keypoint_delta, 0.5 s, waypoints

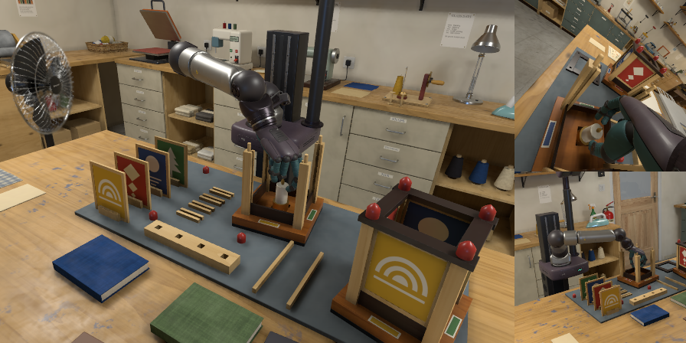R 81 382 737, 1 100 2, 71 1 -71, 39, tips 15 20 124, 24 74 126, 6 73 125, -10 42 59, -21 40 54. Base. Camera 493, 2 44 90, 100 -5 0

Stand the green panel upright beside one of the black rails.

R500492500497500503503500497t501500500i500499499m501501500r500498507l501500505 B500500500
